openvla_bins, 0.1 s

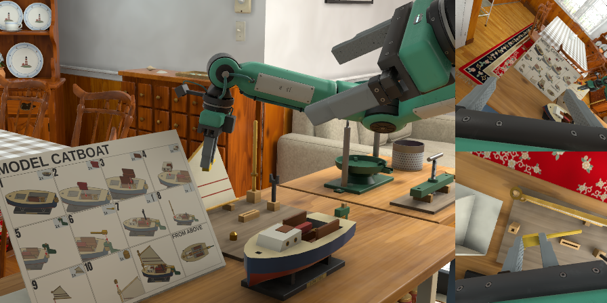R -46 21 1461, -18 95 26, 20 -23 95, 25. L 110 -74 669, -75 29 59, 34 -60 73, 110. Camera 527, 2 -97 -23

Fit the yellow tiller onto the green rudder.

134 123 129 128 113 124 1 128 128 128 128 128 128 255
